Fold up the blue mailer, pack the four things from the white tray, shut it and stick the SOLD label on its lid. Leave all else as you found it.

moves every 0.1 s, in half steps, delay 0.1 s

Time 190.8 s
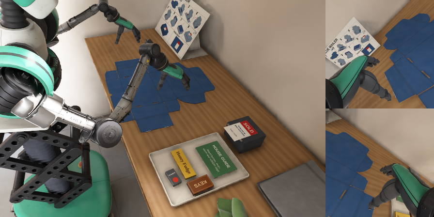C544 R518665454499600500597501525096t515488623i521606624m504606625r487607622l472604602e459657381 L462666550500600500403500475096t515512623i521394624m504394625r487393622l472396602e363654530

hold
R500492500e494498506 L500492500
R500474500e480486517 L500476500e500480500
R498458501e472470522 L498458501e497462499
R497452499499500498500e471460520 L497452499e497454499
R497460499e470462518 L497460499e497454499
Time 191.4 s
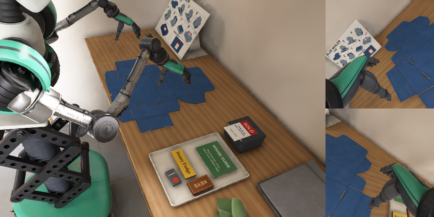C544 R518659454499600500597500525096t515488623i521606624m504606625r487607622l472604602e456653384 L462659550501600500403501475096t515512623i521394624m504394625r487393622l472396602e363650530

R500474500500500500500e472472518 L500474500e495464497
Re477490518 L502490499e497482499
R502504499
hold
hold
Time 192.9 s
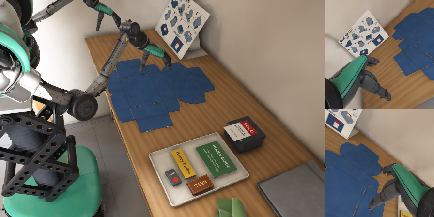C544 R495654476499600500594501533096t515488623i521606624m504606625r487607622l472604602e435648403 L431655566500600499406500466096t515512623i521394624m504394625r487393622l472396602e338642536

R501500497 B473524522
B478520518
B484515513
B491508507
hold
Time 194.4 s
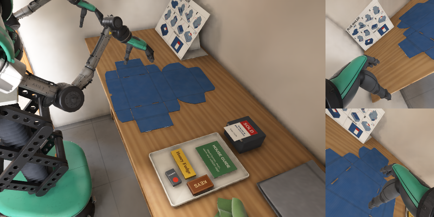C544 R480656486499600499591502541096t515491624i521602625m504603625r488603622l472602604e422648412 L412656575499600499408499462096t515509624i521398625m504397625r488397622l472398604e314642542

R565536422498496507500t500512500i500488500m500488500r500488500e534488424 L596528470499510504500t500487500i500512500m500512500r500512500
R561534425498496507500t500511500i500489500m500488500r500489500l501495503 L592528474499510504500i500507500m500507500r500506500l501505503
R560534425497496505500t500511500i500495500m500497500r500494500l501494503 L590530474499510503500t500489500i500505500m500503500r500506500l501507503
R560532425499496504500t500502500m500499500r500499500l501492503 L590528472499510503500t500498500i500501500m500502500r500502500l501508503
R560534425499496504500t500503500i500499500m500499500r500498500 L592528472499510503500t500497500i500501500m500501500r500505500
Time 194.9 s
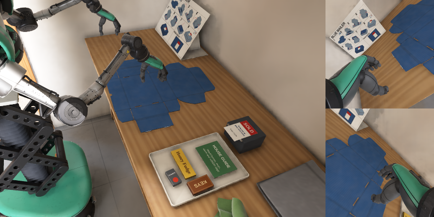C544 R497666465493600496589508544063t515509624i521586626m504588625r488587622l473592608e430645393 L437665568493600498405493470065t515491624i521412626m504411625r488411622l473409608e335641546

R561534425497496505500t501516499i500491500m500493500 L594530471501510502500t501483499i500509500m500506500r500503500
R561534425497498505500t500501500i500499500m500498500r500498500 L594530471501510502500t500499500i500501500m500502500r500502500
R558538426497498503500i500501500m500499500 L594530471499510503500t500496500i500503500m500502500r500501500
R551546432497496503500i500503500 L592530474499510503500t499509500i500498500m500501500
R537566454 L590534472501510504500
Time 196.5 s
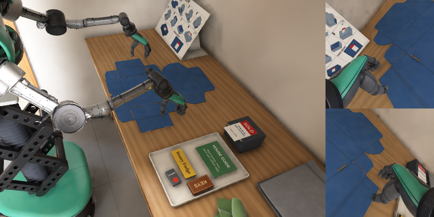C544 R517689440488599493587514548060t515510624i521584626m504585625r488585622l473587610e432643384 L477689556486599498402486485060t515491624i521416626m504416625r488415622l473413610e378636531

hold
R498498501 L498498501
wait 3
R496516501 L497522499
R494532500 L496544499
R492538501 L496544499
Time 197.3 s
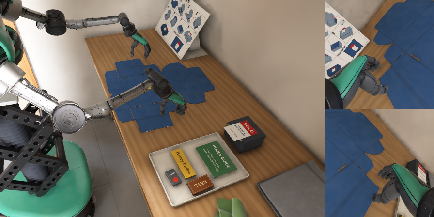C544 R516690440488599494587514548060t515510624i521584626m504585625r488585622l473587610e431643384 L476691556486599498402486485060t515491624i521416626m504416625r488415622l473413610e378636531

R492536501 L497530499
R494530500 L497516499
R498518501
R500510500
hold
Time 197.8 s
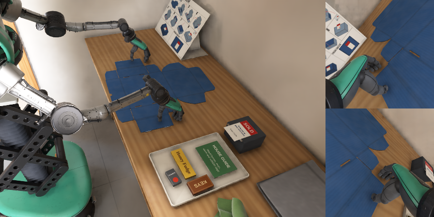C544 R514699440488599494587514548060t515510624i521584626m504585625r488585622l473587610e429645385 L476697556488599498402488484059t515491624i521416625m504416625r488415622l473413610e378637529

R500504500i500501500 Li501498500
Lm500499500
hold
R495506497 L493510498
R485508494498498501500 L484508495
R468508487 L468508487499498504500
R451508480499496503500 L454508482
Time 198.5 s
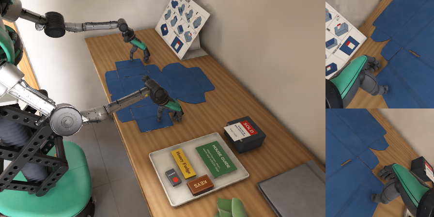C544 R513699440489599494587513548061t515510624i521586625m504585625r488585622l473587610e428646384 L475697555488599498402488484062t515491624i521413625m504415625r488415622l473413610e376639530

R444508477i501497500 L447508480499498504500
R441508475497496503500i501496500 L445508480499498504500i500505500m500501500
R442508477497496503500i501495500 L445508480499498504500
R444508477497496505500i500495500 L447508480499498504500i500506500
R444508477497496505500i500495500 L447506480499498504500i500506500
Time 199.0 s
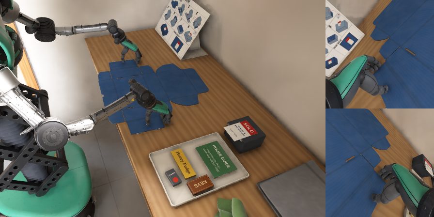C544 R500699435490599494585512551061t515510624i521587625m504585625r488585622l473587610e419652372 L463697550488599498402488482062t515491624i521413625m504415625r488415622l473413610e361647533

R442508477497496505500i500495500m500499500e470502453 L447506480499498504500i500506501
R442508477499496504500i500496500 L447506480497496505500
R446508478499496504500 L447506480
R465506484 L447506480499498504500
R485506494497498503500 L447506480499498504500
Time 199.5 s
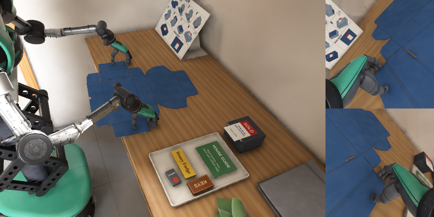C544 R486699429490599494584512554060t515510624i521583625m504585625r488585622l473587610e410652360 L449697545488599497403488480060t515491624i521416626m504416625r488415622l473413610e347651534

Ri499498500 L449506481499498504500
Ri499499500 L452506482499498504500
L468506487
Ri500500501 L485506494
Ri500501501
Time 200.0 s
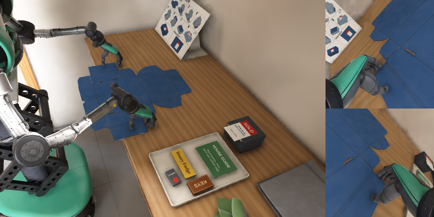C544 R484699428490599493583512554059t515510624i521582625m504584625r488585622l473587610e409652359 L438697541488599497403488478060t515491624i521416626m504416625r488415622l473413610e335652535

Li500503499
R496502499t500497500i500504500m500502500r500502500l500502500 L500500500499500503500t500503500i500500499m500497500r500497500l500497499
R495468510t500492500i500511500m500508500r500508500l500506498 L511466507499504498500t500508500i500493500m500491500r500491500l499493498
R490436527t500490500i501515499m500510500r500509500l500508497 L525432511498510494500t500508500i500490500m500490500l499493498
R463446548501500497500i501509499r500507500 L528442510497516486500m500494500
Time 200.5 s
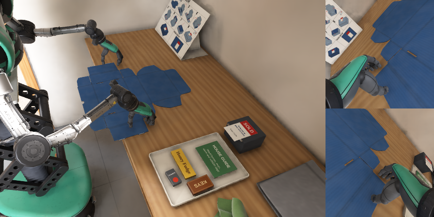C544 R483694430489599493583513554069t515505625i521589626m504589625r488590622l473591609e410652359 L439692541489599497403489480069t515496624i521413625m504410625r488410622l472408608e336652535

R433482564503500497500i500503500 L527474504495524478500i500496500
R421500573503500497500i500499500 L524494503496528474500
R420502575503500495500 L524498503496528474500
R419504573503500495500i500499500 L523498501494526475500
R421502573504500494500 L523498501493526473500
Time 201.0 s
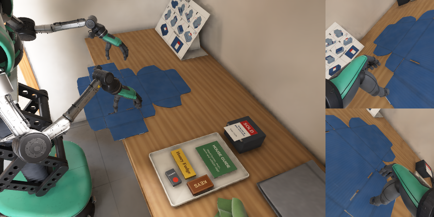C544 R465690448493600495584508554080t515499624i521595625m504594625r487595622l473595607e406656365 L447687542508599493400508504078t515499624i521406625m504407625r488406622l472406607e336650538

R421504573504500494500 L524498503495528472500
R421504573 L524498503496528474500
R421502573503500497500 L524498503496526474500
R424506569504500494500 L526500502496526474500
R438520554 L526500502496528474500
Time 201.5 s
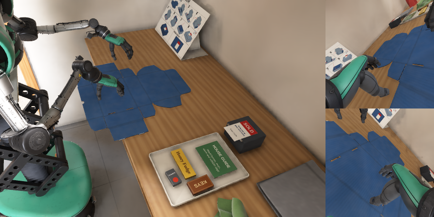C544 R444691468498600499584503554080t515499624i521595625m504594625r487595622l473595607e398663376 L455686542529594484410533527078t515499624i521406625m504407625r488406622l472406607e338650538

R456534538503498497500 L523500501494528475500
R477540520503498497500 L525500500494528475500
R491540505504500494500 L525504500495526472500
R497528497511500484500 L517518494490518470500
R496516493518500473500 L509530489486510471500
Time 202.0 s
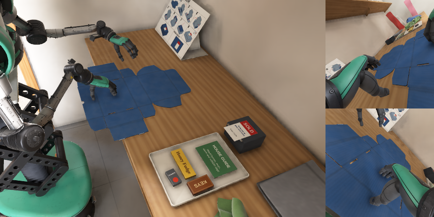C544 R436699476504600502584496554081t515498624i521594625m504594625r487595622l473595607e392665380 L462686542546583468431556545078t515499624i521406625m504407625r488406622l472406607e350651534

R491514492521500468500e473494452 L503524491490504482500
R492514494520500470500t500502500 L503508495
R495512497511500484500 L510500480
L518500458
R500506500500500500500m500500501 L523498448
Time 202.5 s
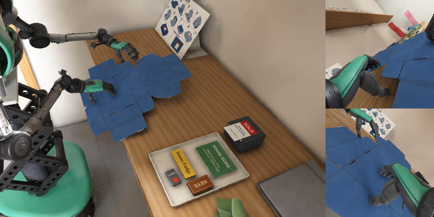C544 R435701475526595517580469552081t514499624i521594625m504595625r487595622l473595607e385664370 L464689537554575462439566543078t515499624i521406625m504407625r488406622l472406607e355653529

L522498451
R502506499 L513498470
hold
Rt501502501m501500501 Lt503499501
hold
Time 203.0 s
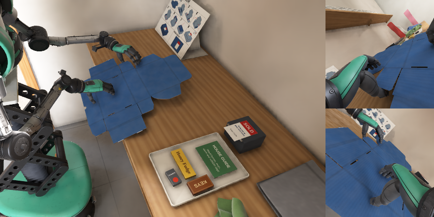C544 R435701475526595517580469552081t514498624i521594625m503594625r487595622l473595607e385664370 L468689529554575462438566543080t513501624i521406625m504407625r488406622l472406607e355655525

R502506499499500503500t502503501m502500500 Lt503498501i500503500m500503500r500503500l501502501
R504504501493500511500m502500500 Lt502499500i500508500m500508500r500508500l501508502
R509500501486500521500 Li500512500m500512500r500512500l501511502
R509498503484500527500 Li500512500m500512500r500512500l500511501
R509498503484500527500 Li500512500m500512500r500512500l500511500
R508500504484498527500 Li500512500m500512500r500512500l500511500
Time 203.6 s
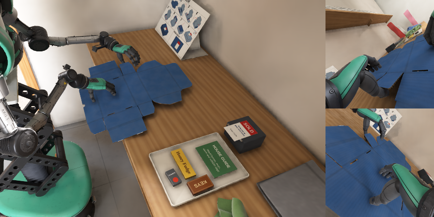C544 R436700475512599508583485553081t516499625i521594625m505594625r487595622l473595607e388664374 L468689528554575462438566543067t514501624i521420625m504420625r488419622l473418609e355655525

R508504504482498527500t500503500 L501496497503502501500t501493501i500501500m500499500r500503500l500503500
R508512504482500527500 L504484488507510508500t501479501i500503499m500499499
R505518503484500527500t499503500 L507470477512520517500t502464497i499509497m500501498
R501524497487500519500t499499500 L513470464517524520500t503457492i499517495m500508497r500499500
Rt499498500m501504502 L519478456518524522500t503469492i499513496m500507498
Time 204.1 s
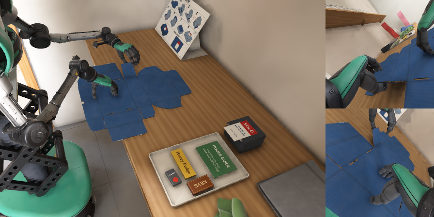C544 R437698476492600496584509554076t516502625i521593625m504592625r487595622l473595607e394665385 L468685524544582463438557554033t515477624i521432624m504426624r488424622l473423609e357653528

R499528496492498509500 L523488448517524520500t503473488i500519495m500517497r500505500l500504500
Rm501505502 L523496448518524517500t501489495i500513498m500515499r500510500l500510500
R496528495 L523508448518524517500t501498500i500510499m500511500r500515500l500514500
Ri501503500m501507502 L521518449520522515500t501506503i500506500m500502502r500514500l500514500
Rm501507502 L518530452520522515500t500513504i500501500m500497502
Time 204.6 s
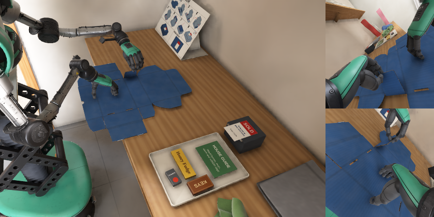C544 R437698476493600496584509554078t515499625i521593625m504591625r487595622l473595607e395665385 L472684511521594472445535576000t515457619i521444623m504444622r488436622l472435610e369645529

Rm501508502 L515540461520522515500t499514504i500499502m500500502r500509500l500509500
L513544470518520511500t499511503i500492502m500493502r500499500l499501500
Rm500508502 L510542478515516508500t500509503i500487502m500490502r500488500l500492500
Rm500509502 L505524490508510506500t500509502i500488501m500489501l500486500
Ri501503500 L504508501t500508501
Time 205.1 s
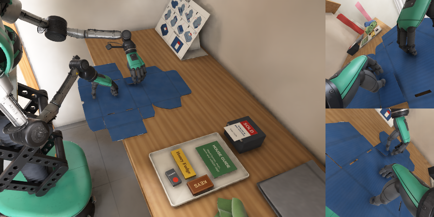C544 R437698476493600495584508554079t515499625i521594625m504592625r487595622l473595607e395665385 L474694502507599485457517589023t515473624i521436625m504435626r487437622l472438610e382639522

Rm500510502 Li500497500r500496500l501493499
hold
R503502503500500500500m500510502
Rm500511502 Lt500500501l500499500
Ri500499500m500507500
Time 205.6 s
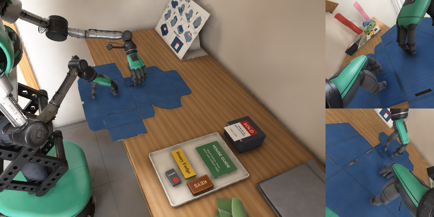C544 R437698476495600497584506554084t515499625i522596626m504600627r487595622l473595607e394665385 L475694502507599485457516589033t516479624i521431625m504431626r487431622l473428609e383639522

Ri499498500m500499499 L500502500t499499501
Rm500498499 Lt498499500
Rm500497499
R499516496495500510500m500495500 L500504500t498498499
R496530493490498516500m500495500 L499504503
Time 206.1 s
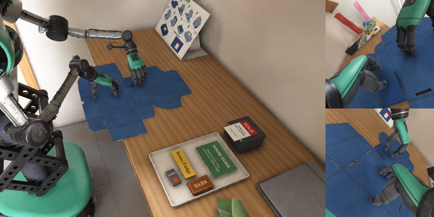C544 R438698477494600496584508554083t515499625i521595626m504600625r487595622l473595607e395665385 L475694502506599486457516589032t516478625i521431625m504431626r487430622l473428609e383638522

R492534490m500494501 L494490513496496495500t498498499
R492534490491500511500m501493502 L487470525497490491500
Rm501491502 L477468533507494489500
Rm501490502 L470476535522504491500
Ri501499500m501489502 L466482532531510492500t501500500
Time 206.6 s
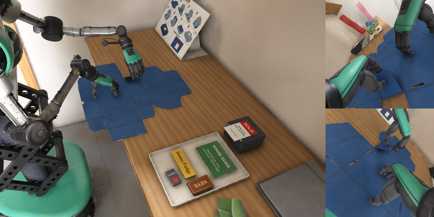C544 R438698477492600496584509554083t515499625i521595625m504600624r487595622l473595607e395664386 L470689508514599490455515588030t514476624i521431625m504431626r487430622l473428609e375642527

R492534490i501499500m501488502 L466482530533510491500
L475490521522508495500
Rm500487503 L492496509
Ri500499501m500486503
Rm500485503 L504500501500500500500
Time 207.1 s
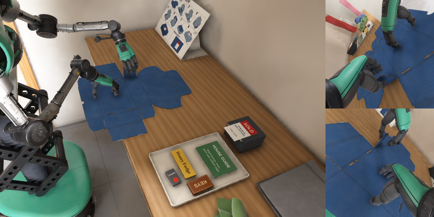C544 R438698477492600496584509554082t515499625i521594625m504599624r487595622l473595607e395665386 L464686514519598508461500592030t515476624i521431625m504431626r487430622l473428609e366643534

Rm500484503
hold
Rm500483503 L504502499500502500500
L508502493500504500500
Rm501482502
Ri500501499m501482502
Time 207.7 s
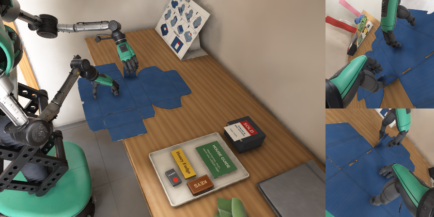C544 R438698477493600496584508554081t515499625i521593626m504598625r487595622l473595607e395665386 L465686513519598508463500593030t515476624i521431625m504431626r487430622l473428609e367643534

Rm500481502
hold
Rm500480502
hold
Rm501480502
Rm500479502 L504502499
hold
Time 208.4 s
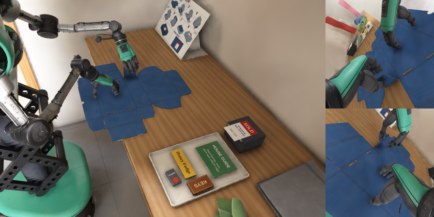C544 R438698477493600495584508554081t515499625i521594625m504597625r487595622l473595607e395665386 L465686513519598508463500593030t515476624i521431625m504431626r487430622l473428609e367643534

Rm500479501
Rm500478501
hold
Lt500496500i500505500m500505500r500505500l500504500
Rm500478501 Lm500506500r500506500l500505500
Lt500496500i500505500m500506500r500506500l500505500
Rm501477501 Lt500496500i500506500m500506500r500506500l500505500
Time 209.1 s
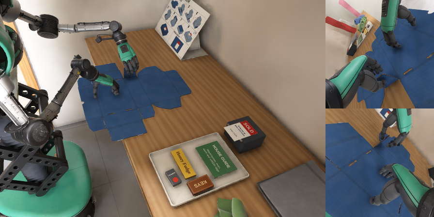C544 R438698477493600495583508554081t515499625i521594625m504596625r487595622l473595607e395664386 L466686513519598508463500593024t515473624i521434626m504434626r487434622l473431609e368643534

Lt500496500i500505500m500506500r500506500l500505500
Lt500496500i500506500m500506500r500506500l500505500
Rm500477501 Lt500496500i500506500m500506500r500506499l500505500
Rm500476501 Lt500495500i500506500m500506500r500506499l500505500
Lt500495500i500506500m500506500r500506500l500505500
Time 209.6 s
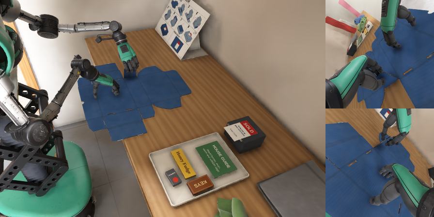C544 R439698477493600495584508554081t515499625i521594625m504596625r487595622l473595607e395664386 L466686513519598508463500593011t515468624i521442626m504443626r487443622l472438609e368643534

Lt500495500i500506500r500504500l500505500
Ri500499501m500492501 Lt500497499i500502499m500502499r500504500l500506500
Rm500497501 L503502501t501489496i500505497m500502498r500503499l500508500
Ri501495502m500502501 Lt502481493i499508496m500504497r501504498
Rm500505501 Lt503477491i499509496m500505497r501504498
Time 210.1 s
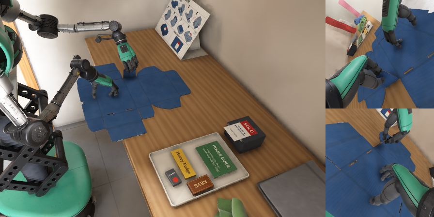C544 R437698476491600496583510554072t515499625i520598625m504575626r487595622l473595607e395665386 L465686513519598508463500593001t515465625i521449625m504449625r487448622l472447609e368643534

Ri501494501m500509501
Ri501493501m500512501 Li500510496m501506497
Ri501492502m500514501
Ri501490502m500518501
Ri501489502m499521501
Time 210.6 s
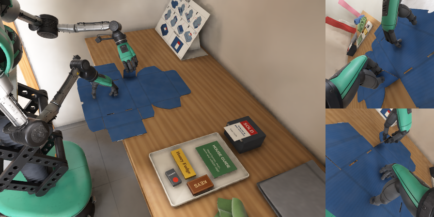C544 R437698476491600496584509554074t515499625i521599624m504579625r487595622l473595607e395665386 L465686513519598508463500593000t515463624i521451624m504449625r487448622l472451609e368643534

Rm499522500 L499500498
Ri501488502m499523500 L487498494498496501500
Ri501487502m499523499 L476498491498494501500
Ri501486502m500521500 L468500487500492500500
Rm500519500 L461504484499490503500
